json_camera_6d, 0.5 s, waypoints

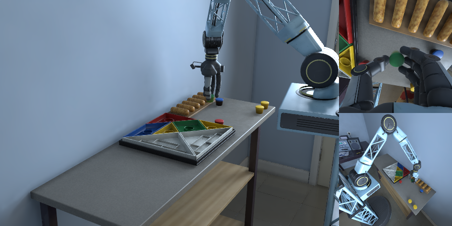R 202 -94 2232, 0 93 36, 32 -34 88, 37, tips 0 -28 176, 30 19 177, 0 32 179, -30 20 176. Camera 805, 0 -94 -35
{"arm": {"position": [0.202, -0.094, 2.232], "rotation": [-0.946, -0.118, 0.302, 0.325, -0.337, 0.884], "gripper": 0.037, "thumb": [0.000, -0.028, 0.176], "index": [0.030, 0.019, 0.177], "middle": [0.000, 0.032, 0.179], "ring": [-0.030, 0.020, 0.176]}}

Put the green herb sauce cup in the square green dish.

{"arm": {"position": [0.133, -0.042, 2.108], "rotation": [-0.929, -0.133, 0.345, 0.370, -0.318, 0.873], "gripper": 0.021, "thumb": [0.000, -0.018, 0.173], "index": [0.030, 0.018, 0.176], "middle": [0.000, 0.016, 0.175], "ring": [-0.030, 0.020, 0.176]}}
